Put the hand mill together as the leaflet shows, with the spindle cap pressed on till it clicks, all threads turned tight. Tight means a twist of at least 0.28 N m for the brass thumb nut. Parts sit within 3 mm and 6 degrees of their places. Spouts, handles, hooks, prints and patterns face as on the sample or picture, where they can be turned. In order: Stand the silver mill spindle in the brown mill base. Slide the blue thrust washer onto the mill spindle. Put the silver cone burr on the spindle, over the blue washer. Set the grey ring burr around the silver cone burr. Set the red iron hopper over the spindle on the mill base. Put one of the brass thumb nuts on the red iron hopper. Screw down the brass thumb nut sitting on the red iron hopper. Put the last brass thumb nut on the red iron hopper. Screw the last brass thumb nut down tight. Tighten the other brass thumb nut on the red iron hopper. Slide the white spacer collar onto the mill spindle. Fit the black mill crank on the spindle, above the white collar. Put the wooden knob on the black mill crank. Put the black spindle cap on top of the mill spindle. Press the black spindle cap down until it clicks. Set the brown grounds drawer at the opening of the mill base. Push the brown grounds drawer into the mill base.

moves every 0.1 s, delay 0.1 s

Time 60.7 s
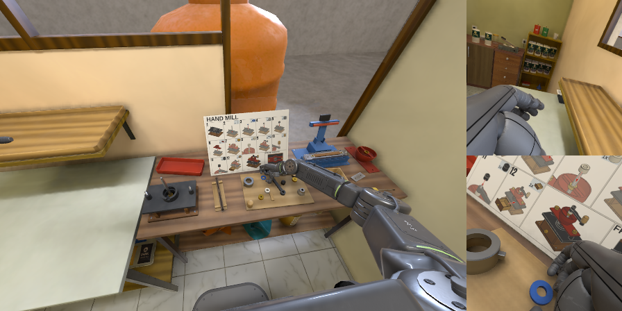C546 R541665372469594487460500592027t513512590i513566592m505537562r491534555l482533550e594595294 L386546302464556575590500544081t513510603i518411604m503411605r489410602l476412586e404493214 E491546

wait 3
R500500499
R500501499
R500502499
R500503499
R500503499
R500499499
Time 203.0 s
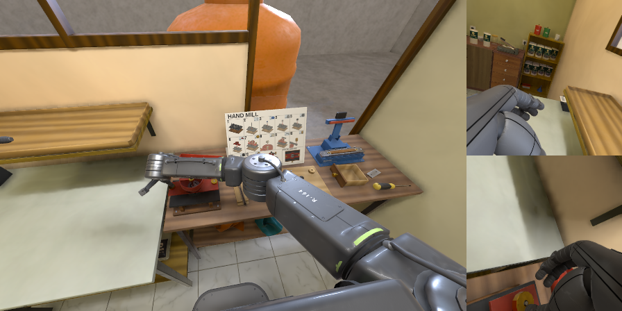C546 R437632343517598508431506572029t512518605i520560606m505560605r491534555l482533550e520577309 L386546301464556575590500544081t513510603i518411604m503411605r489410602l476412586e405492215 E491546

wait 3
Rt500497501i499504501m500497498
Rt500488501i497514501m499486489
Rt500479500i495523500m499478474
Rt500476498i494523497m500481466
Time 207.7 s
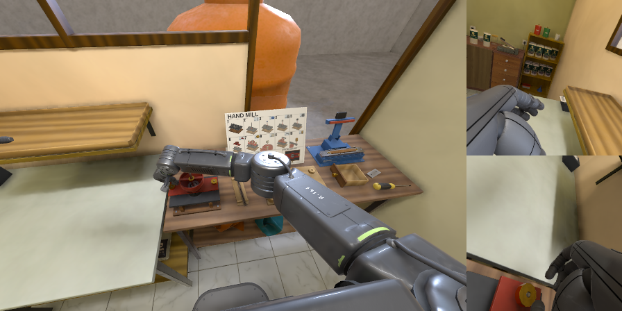C546 R439633342515598515403511523018t514518590i514561592m505537562r491534556l482533550e526578311 L386546301464556575590500544081t513510603i518411604m503411605r489410602l476412586e405492214 E491546

R503508498500486500500e499500500
R502512499e497505497
R502514499500495500500t500499500
R502514499
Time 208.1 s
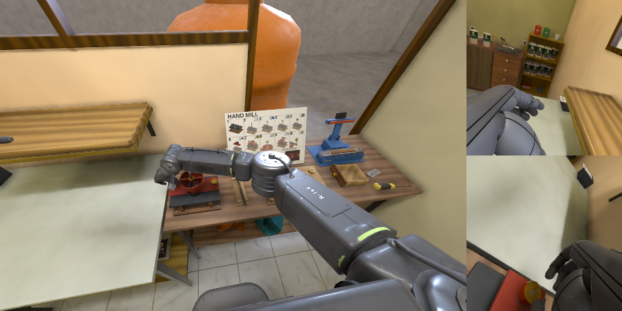C546 R439635342513598516401512510017t514519590i514561592m505537562r491534556l482533550e526578311 L386546301464556575590500544081t513510603i518411604m503411605r489410602l476412586e405492215 E491546

R502512499
R502508499t499498501
R502504499500500500500
hold
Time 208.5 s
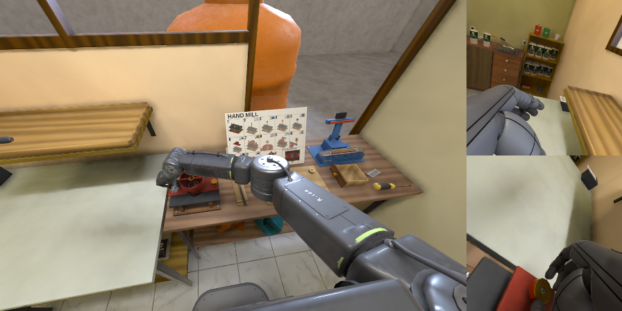C546 R439639341513598517401512508018t514518590i514561592m505537562r491534556l482533550e526580310 L386546301464556575590500544081t513510603i518411604m503411605r489410602l476412586e405492214 E491546

R501500499
hold
hold
Rt500503500i500497500
Rt501505500i501495500
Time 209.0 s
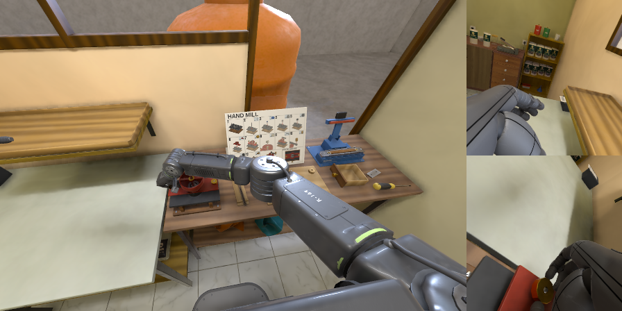C546 R439640341513598516401512508019t514517591i514561592m505537562r491534556l482533550e525580310 L386546301464556575590500544081t513510603i518411604m503411605r489410602l476412586e405492214 E491546

Ri501495500
Rt500499499i500495500
Ri500495500
Ri501495500
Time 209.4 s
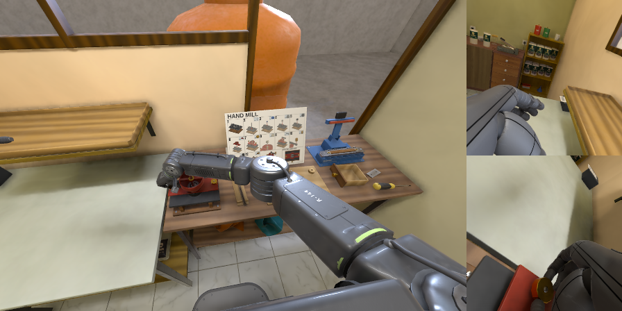C546 R439640341513598516401512508014t514519591i514555592m505537562r491534556l482533550e525580310 L386546301464556575590500544081t513510603i518411604m503411605r489410602l476412586e404492214 E491546

Ri500499500
Rt501511497i502491495m500500499r500500499l500500499
Rt502521492i503483488m500500497r500500497l501500498
Rt503527487i505478483
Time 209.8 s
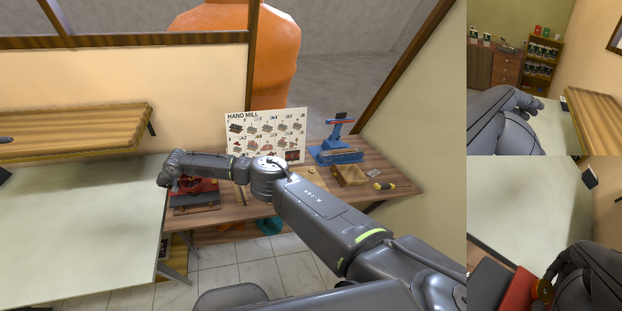C546 R439640341513598516401512508012t514520590i515552591m505537562r491534555l482533550e526580310 L386546301464556575590500544081t513510603i518411604m503411605r489410602l476412586e405492214 E491546

Rm500500497l501500498
Rt503526486i504477484m500500497r500500498l501500498
Rr500500498
Rm500500497r500500498l500500498
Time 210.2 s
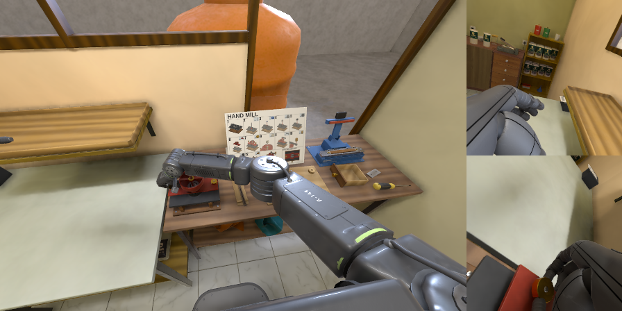C546 R439640342513598517401512508009t514523591i515552591m505537557r492534552l483533547e525580310 L386546301464556575590500544081t513510603i518411604m503411605r489410602l476412586e404493215 E491546

Rt504525485i505476483r500500498l500500498
hold
Rt504525484m500500498r500500498l500501498
hold
R500499499500505500500
R500499500500510500500m500501498r500501498l500501499
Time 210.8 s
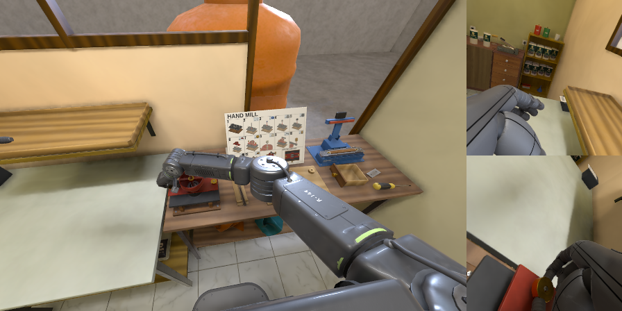C546 R439640342513598516401512508009t514523591i515552591m505537554r492533549l482534544e525580310 L386546302464556575590500544081t513510603i518411604m503411605r489410602l476412586e404493215 E491546

R500499500500514500500
R500499500500515500500
R500499500500516500500
R500499500500517500500
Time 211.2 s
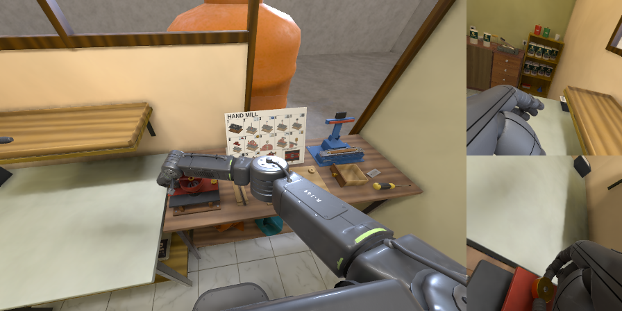C546 R439640342516598514403512523009t513523592i516552591m505538552r492534548l482534543e525580310 L386546302464556575590500544081t513510603i518411604m503411605r489410602l476412586e404493215 E491546

R500499500500517500500t505525483r500501499l500501499
R500499500500517500500
R500499500501517500500
R500499500501517500500
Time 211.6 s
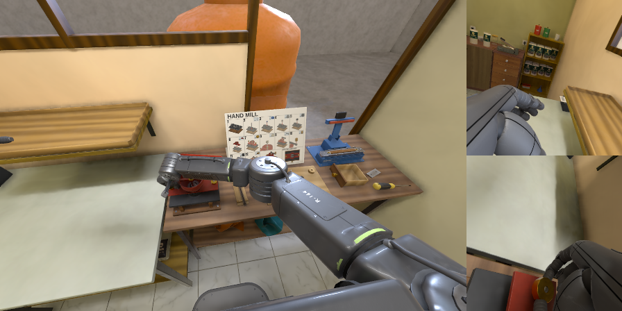C546 R439640342518598511408512537009t511523592i516552591m505538552r492535547l481535543e524580310 L386546302464556575590500544081t513510603i518411604m503411605r489410602l476412586e404493215 E491546

R500499500501517500500
R500499501500517500500t507525482i504476484r500501500
R501499501500517500500
R501499501500517500500
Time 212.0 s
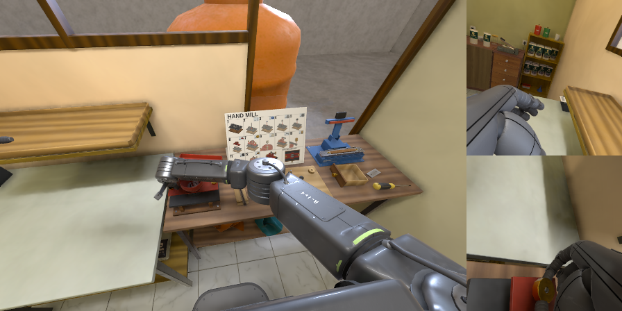C546 R439640342519598508417512555009t510523592i516552591m505538552r492536547l481535542e523581309 L386546302464556575590500544081t513510603i518411604m503411605r489410602l476412586e404493215 E491546

R501499501500517500500t509525482i504477485e490497497
R501499501500518500500
R501499501500518500500
R501499501500517500500
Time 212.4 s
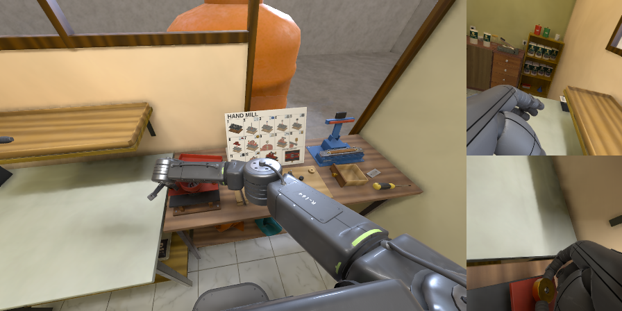C546 R440640341520598505426512566009t510523592i516552591m505538552r492536547l481535542e521580308 L386546302464556575590500544081t513510603i518411604m503411605r489410602l476412586e404492215 E491546

R501499501501514500500
R501499501501511500500
R501499501501509500500t510525481i504477486
R501499501500507499500
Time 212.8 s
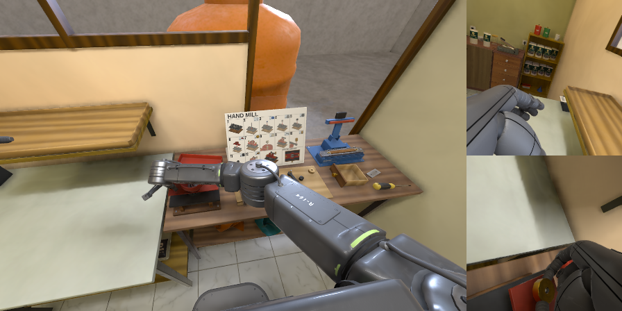C546 R440640341520598502436512576009t509523592i516552591m505538552r492536547l481535542e519580307 L386546302464556575590500544081t513510603i518411604m503411605r489410602l476412586e404492215 E491546

R501499501500507499500
R501499501500507500500
R501499501500507500500t511525480
R501499501500507500500
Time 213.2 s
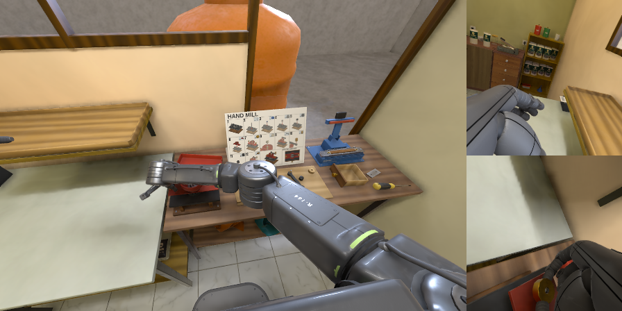C546 R440640341521598501441512580009t509524592i516552591m505538552r492536547l481535542e518580306 L386546302464556575590500544081t513510603i518411604m503411605r489410602l476412586e404492215 E491546

R501499501500507500500
R501499501500507500500
R501500501500507500500
R501500501500507500500
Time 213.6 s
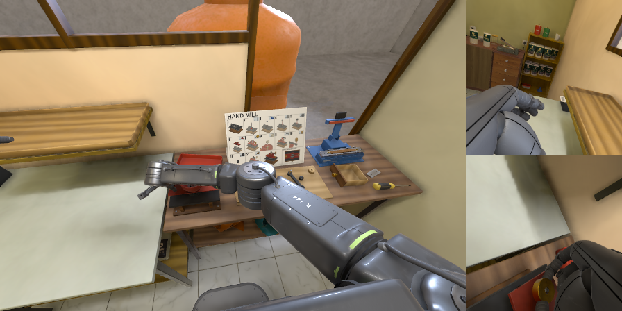C546 R440640341521598500446512583009t509524592i516552591m505538552r492536547l481535542e517581306 L386546302464556575590500544081t513510603i518411604m503411605r489410602l476412586e404492215 E491546

R501500501500506499500t512525479i504477487
R501499501500507499500
R501499501500507499500
R501500501500507500500
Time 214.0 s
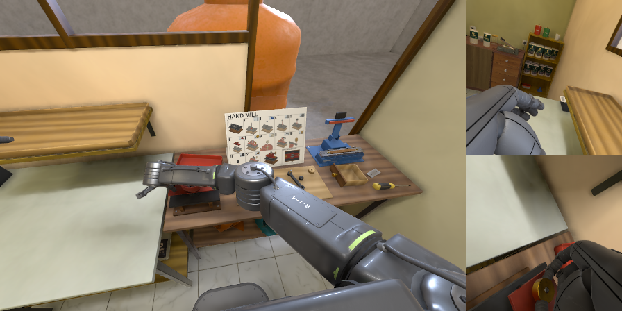C546 R440640341521598498451512586009t510524592i516552592m505538552r492536547l481535542e515581305 L386546302464556575590500544081t513510603i518411604m503411605r489410602l476412586e404493215 E491546

R501500501500507500500
R501500501500507500500
R501500501500507500500
R501500501500507500500
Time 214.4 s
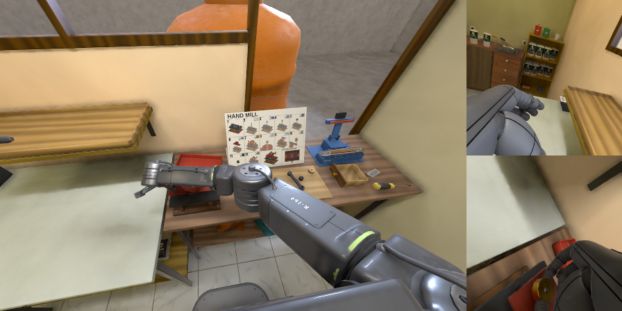C546 R440640341521598497455512589009t510524592i516552592m505538552r492536547l481535542e515581304 L386546302464556575590500544081t513510603i518411604m503411605r489410602l476412586e404493215 E491546

R501500500500499500500
hold
hold
hold
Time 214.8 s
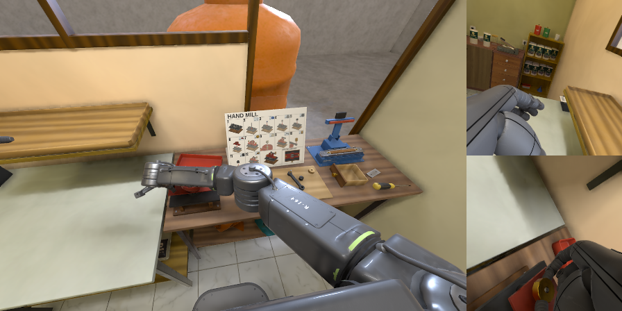C546 R440640341520598498454512588009t510524592i516553592m505538552r492536547l481535542e515581304 L386546302464556575590500544081t513510603i518411604m503411605r489410602l476412586e404493215 E491546

hold
R501499500t510523485i503481490
Rt504508496i501493498
Rt500499500i500499500
R501499500i500501500
Rt501498499
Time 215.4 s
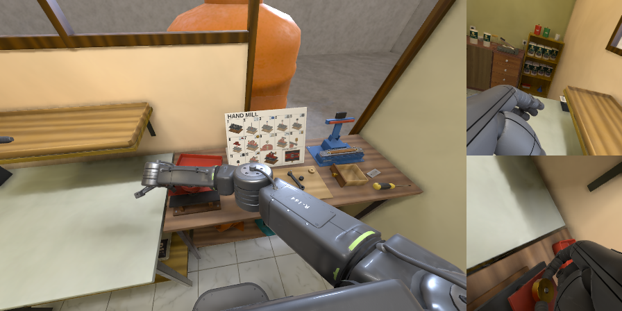C546 R440640341520598498454512588011t509522593i516554592m505538552r492536547l481535542e515581304 L386546302464556575590500544081t513510603i518411604m503411605r489410602l476412586e405493215 E491546

Rt502498499i500502500
Rt502495499i499505499m500500502r500499501l500499501
Rt503494499i498508499m500499505l501498502
Rt504496498i498506499r500498505l500499503
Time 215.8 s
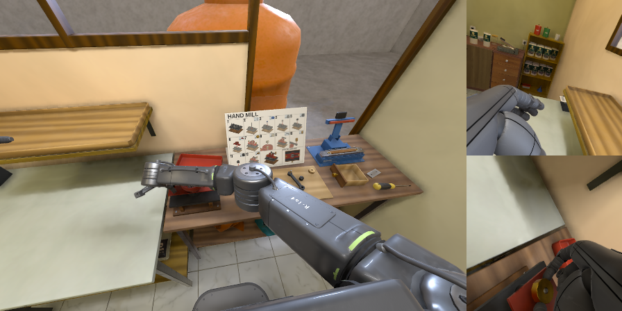C546 R440640341520598497455512588017t510518592i515557592m505538553r492536547l481535543e515581304 L386546302464556575590500544081t513510603i518411604m503411605r489410602l476412586e405492215 E491546

Rt503500499i499502500m500500505r500499504l501498504
Rt502502499m500500505l500499505
Rr500500502
Rm500500503
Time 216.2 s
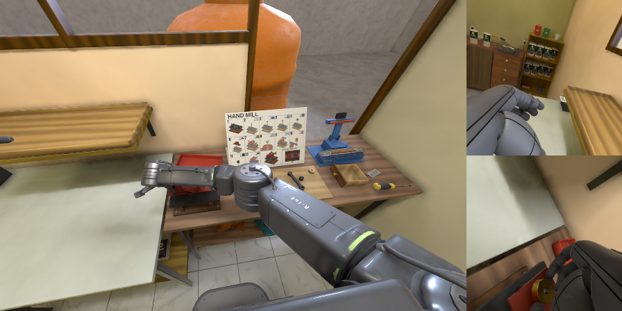C546 R440640341521598497455512589020t514517591i514561592m505537560r492534552l482533548e515581304 L386546302464556575590500544081t513510603i518411604m503411605r489410602l476412586e405492215 E491546

Rt500501500r500500502l501500501
Rm500500501l501500501
Rr500500502
hold
Rr500500502
R501498499
R501493499
R501484499
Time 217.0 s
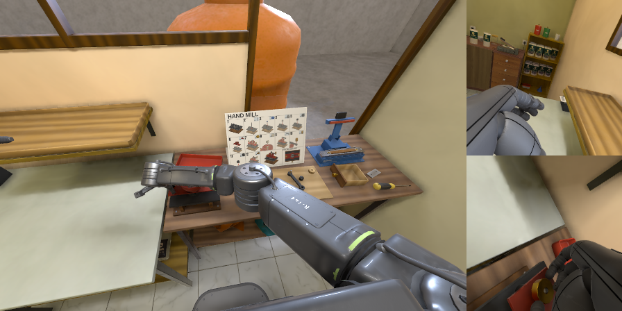C546 R440640341521598497455512589018t514518591i514561592m505537562r492534556l482533550e515580304 L386546302464556575590500544081t513510603i518411604m503411605r489410602l476412586e405492215 E491546

R503468500e505480511
R505453500499499501500e511467518
R515443502498495504500e528459528
R525442503495491507500e543454533
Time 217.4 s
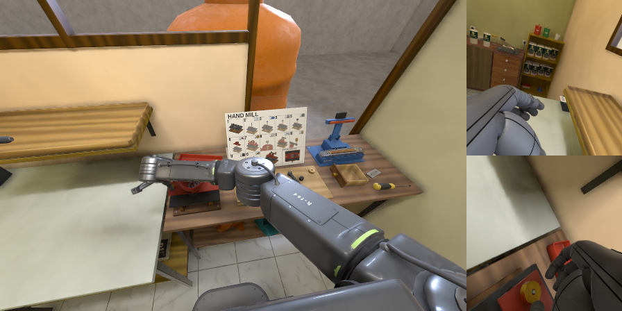C546 R440632341520598497455512588018t514518590i514561592m505537562r492534556l482533550e517576307 L386546302464556575590500544081t513510603i518411604m503411605r489410602l476412586e405492215 E491546

R536450504493487510500e559463533
R543460505491485512500
R547472505491483514500
R548480506490482514500
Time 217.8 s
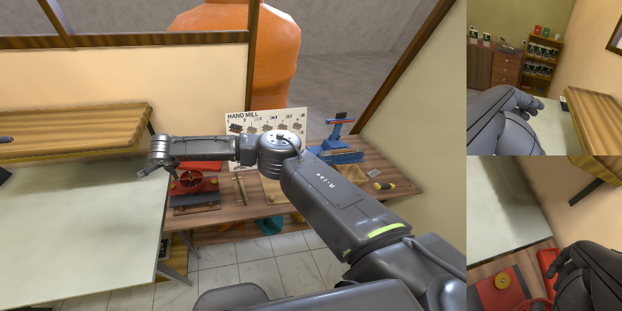C546 R450615343511599493442512581018t514518590i514561592m505537562r492534556l482533550e538564318 L386546301464556575590500544081t513510603i518411604m503411605r489410602l476412586e405492214 E491546

R548486506490482515500
R548491507490482515500
R549495507490482515500
R549500508491482515500
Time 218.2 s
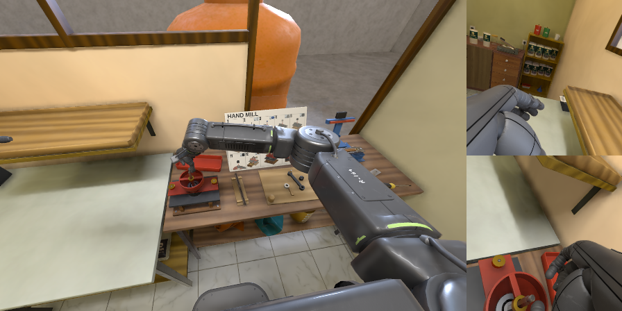C546 R462611344499599485428510569018t514518590i514561592m505537562r492534556l482533550e554566320 L386546301464556575590500544081t513510603i518411604m503411605r489410602l476412586e404493214 E491546

R548510508491482514500
R545523507491483514500
R535541505493487510500
R522555503496492507500
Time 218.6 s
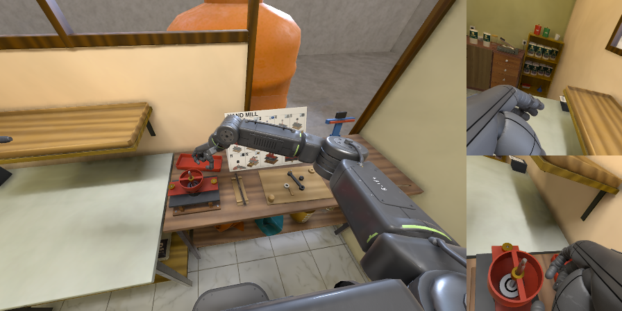C546 R476613346489596474415504553018t514518590i514561592m505537562r492534556l482533550e570572317 L386546301464556575590500544081t513510603i518411604m503411605r489410602l476412586e404493214 E491546

R511561501
R505559500
R502548499
R501535498
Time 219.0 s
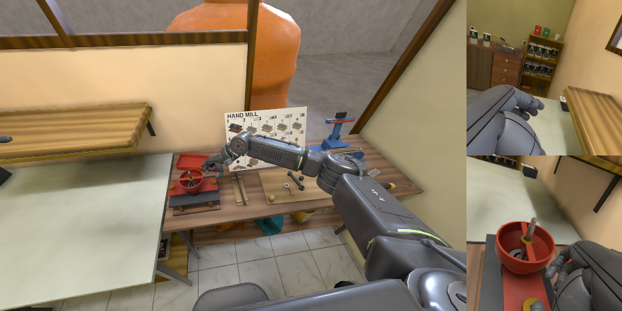C546 R481632347485594469412501547018t514518590i514561592m505537562r492534556l482533550e572584312 L386546301464556575590500544081t513510603i518411604m503411605r489410602l476412586e404492214 E491546

R501520498
hold
R501503499
hold
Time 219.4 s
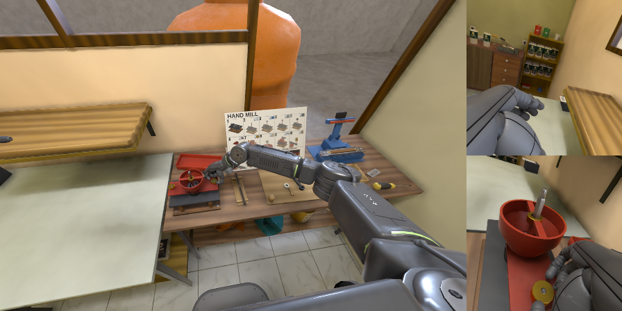C546 R481639347485594469412501547018t514518590i514561592m505537562r492534556l482533550e571587311 L386546301464556575590500544081t513510603i518411604m503411605r489410602l476412586e404492214 E491546

hold
hold
Rt501505500i501495500
hold
Rt500501500i500495500
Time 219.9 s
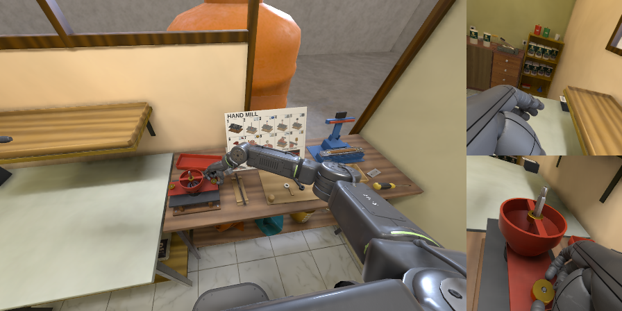C546 R481639347485594469412501547016t514519591i514558592m505537562r492534556l482533550e571587311 L386546301464556575590500544081t513510603i518411604m503411605r489410602l476412586e404492214 E491546

Rt500499500i500495500
Ri500495500
Ri501495500
Ri501495500
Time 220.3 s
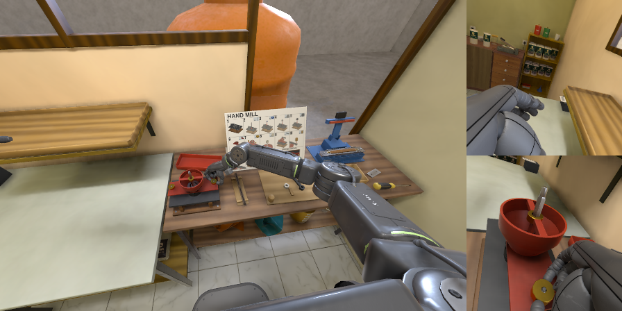C546 R481639347485594469412501547014t514518591i515553592m505537562r492534556l482533550e571587311 L386546301464556575590500544081t513510603i518411604m503411605r489410602l476412586e404492214 E491546

Rt501511496i502491495m500500499r500500499l500500499
Rt502521491i503484488m500500497r500500497l500500498
Rt503528486i505478482
Ri505477481m500500497l501500498
Rt503527485i505475480m500500497r500500498l501500498
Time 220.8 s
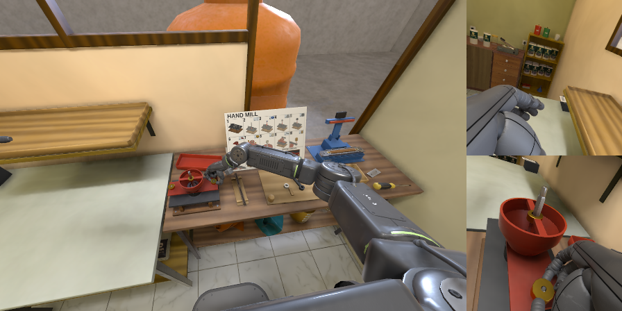C546 R481639347485594469412501547011t514521591i515552592m505537559r492534553l482533548e571587311 L386546301464556575590500544081t513510603i518411604m503411605r489410602l476412586e404493214 E491546

Rt504527484r500500498
Ri506474479m500500497r500500498l500500498
hold
Rm500500498r499500498l500500498
Ri506474478m500500498r499500498
R499500500500503500500
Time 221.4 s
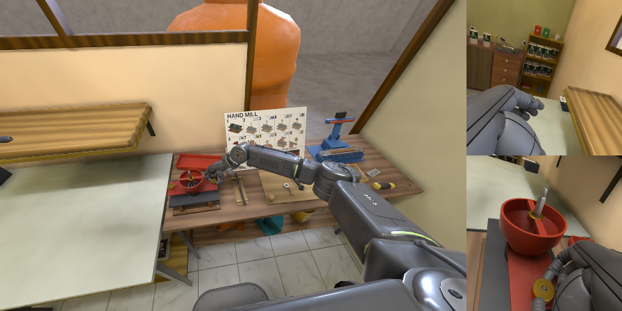C546 R481639347485594469412501547010t514522591i515553593m505537555r492534550l482533545e571587311 L386546302464556575590500544081t513510603i518411604m503411605r489410602l476412586e404492215 E491546

R499500500500507500500m500501498r500501498l500501499
R499500500500512500500
R499500500500515500500
R499500500500516501500
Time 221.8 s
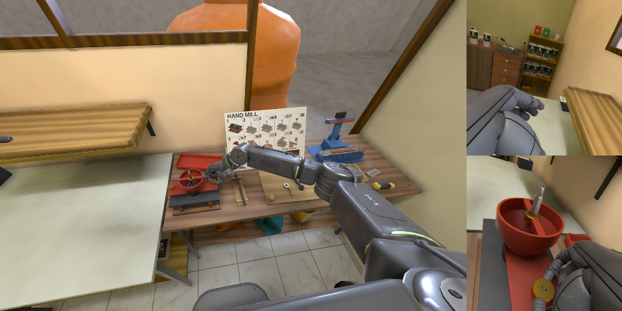C546 R481639347483594470415501553010t513522591i515553593m505538553r492535548l482534544e571587311 L386546302464556575590500544081t513510603i518411604m503411605r489410602l476412586e404492215 E491546

R499500500500517501500e508498498
R500500500500517501500
R499500500500517500500
R499500501501517500500
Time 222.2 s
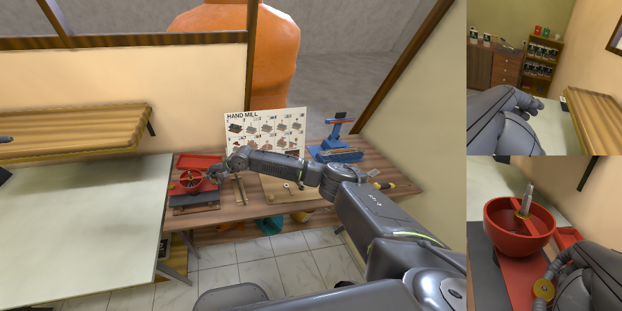C546 R481639347478594474426501567010t513523591i515553593m505538553r492535548l482534544e574587310 L386546302464556575590500544081t513510603i518411604m503411605r489410602l476412586e404493215 E491546

R499500501501517500500
R500500501501517500500
R500500501500517501500
R500500501500517501500
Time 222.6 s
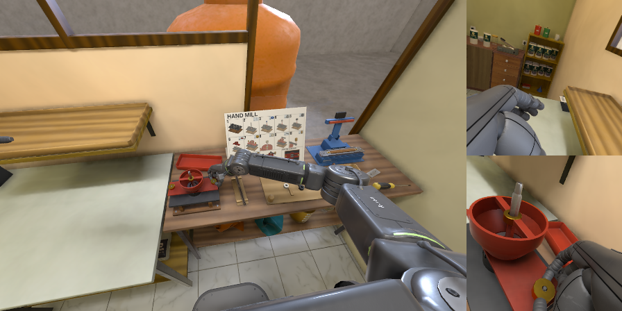C546 R481640347474594478438501579010t512523591i515553593m505538553r492535548l482534544e575588310 L386546302464556575590500544081t513510603i518411604m503411605r489410602l476412586e404493215 E491546

R500500501500517501500
R500500501501518500500
R500500501501518500500
R500500501501516500500
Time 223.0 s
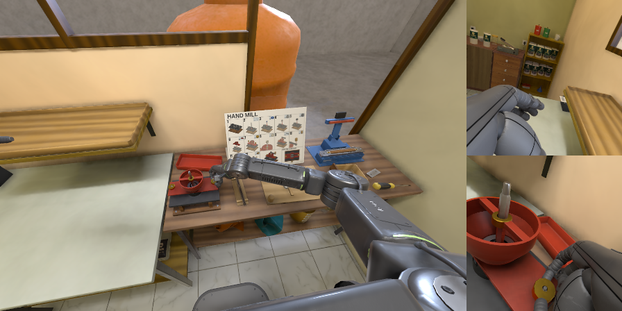C546 R481640347470594482452501588010t511523591i515553594m505538553r492535548l482534544e576591308 L386546302464556575590500544081t513510603i518411604m503411605r489410602l476412586e404493215 E491546

R500500502501513500500
R500500502500510500500
R500500502500508500500t508525485r500501499l500501499
R500500502501507501500
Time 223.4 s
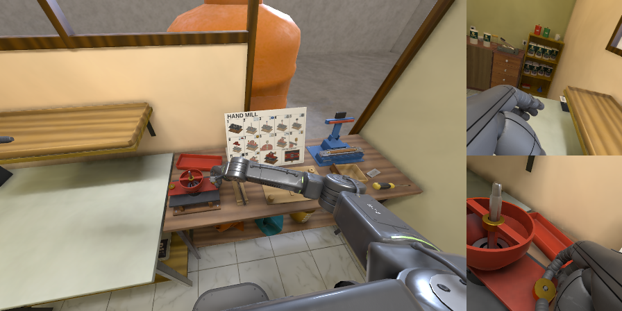C546 R481639348469594486464502593010t510523591i515553594m505538553r492535548l482534544e575594306 L386546302464556575590500544081t513510603i518411604m503411605r489410602l476412586e404493216 E491546

R500500502501506501500
R500500502501506500500
R500500502501507500500
R500500502501507500500
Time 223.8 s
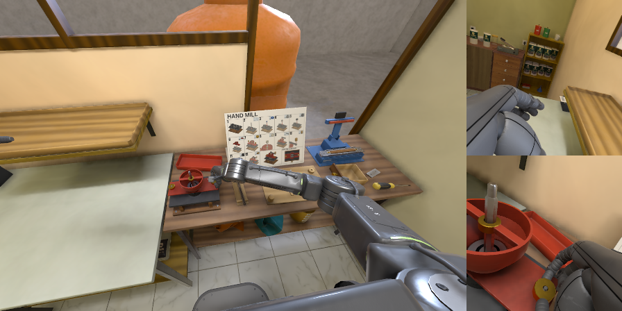C546 R481639347468594488470502595010t510523591i515553594m505538553r492535547l482535543e574595306 L386546302464556575590500544081t513510603i518411604m503411605r489410602l476412586e404493215 E491546

R500500502501507500500t510525485i506474477r500501500
R500500502501507500500
R500500502501507500500
R500500502501507501500e498501500
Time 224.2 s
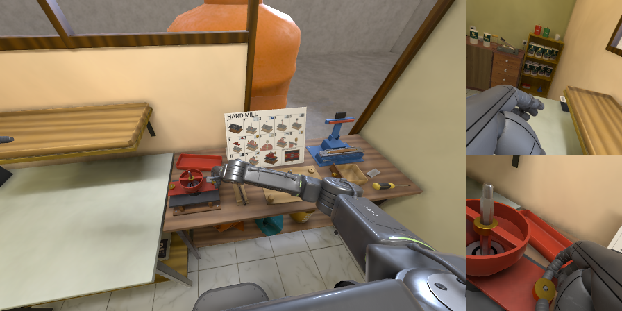C546 R481639347468594490475502597010t510523591i515553594m505538553r492536547l482535543e574596305 L386546302464556575590500544081t513510603i518411604m503411605r489410602l476412586e404493215 E491546

R500500502501507501500
R500500502501507500500
R500500502501507500500
R500500502501507500500
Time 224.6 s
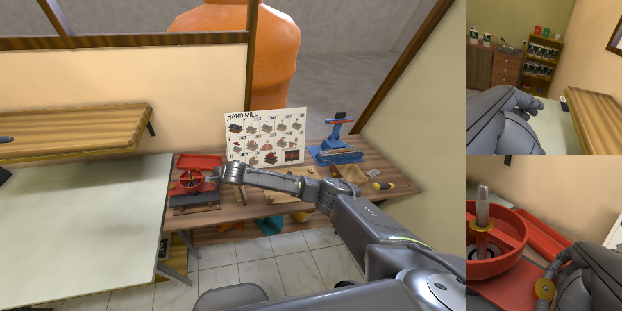C546 R481639347467594492481502598010t510523591i515553594m505538553r492536547l482535543e573596305 L386546302464556575590500544081t513510603i518411604m503411605r489410602l476412586e404493215 E491546

R501500502501507500500
R501500502501507500500t511525486
R501500502501507500500
R501500502501507500500
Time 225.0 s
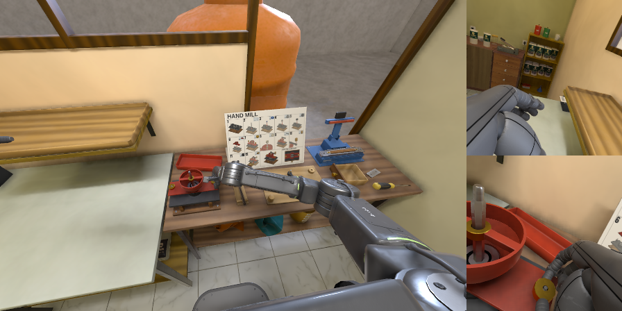C546 R481639347466594494486502599010t510523591i515553594m505538553r492536547l482535543e573597305 L386546302464556575590500544081t513510603i518411604m503411605r489410602l476412586e404493215 E491546

R501500502501507500500
R501500500500500500500
hold
hold
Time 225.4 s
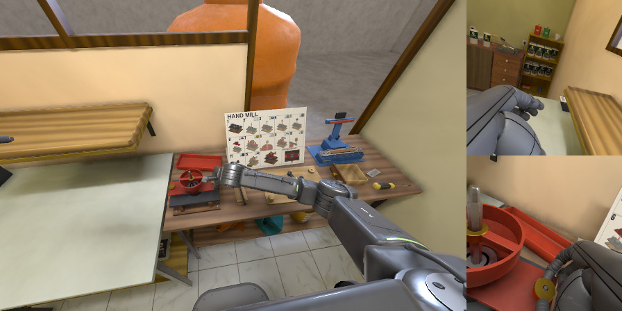C546 R482639347466594494489502599010t510523591i515554594m505538553r492536547l482535543e572598305 L386546302464556575590500544081t513510603i518411604m503411605r489410602l476412586e404493215 E491546

Rt512526486i507474477
hold
Rt510525487i506474478
R500499500t506513495i502485491
Rt500499500i501500500
R501499499i501501500
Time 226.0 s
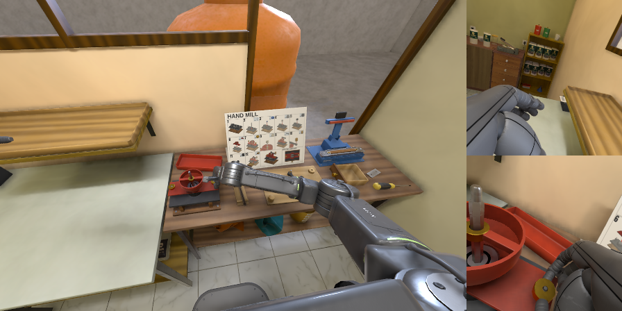C546 R482639347467594494487502599010t510523591i514553594m505538553r492536547l482535543e573597304 L386546302464556575590500544081t513510603i518411604m503411605r489410602l476412586e404493215 E491546

R501499499t501498500i501502500
Rt500498500i500502500
Rt500496500i499503500
Rt501493499i498508498m500499504r500500502l500498502
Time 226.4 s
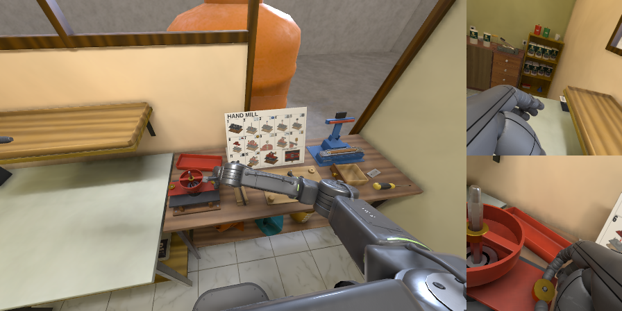C546 R482639347467594494488502599014t510520591i515556594m505538553r492536547l482535543e572597304 L386546302464556575590500544081t513510603i518411604m503411605r489410602l476412586e404493214 E491546

Rt502496499i499506498m500500505r500498505l500499504
Rt503501499i500501498m500500505r500499503
R502495499t502498500i500503499m500500505r500498505l500500502
R505488499500501500500m500499504r500499504l500500503
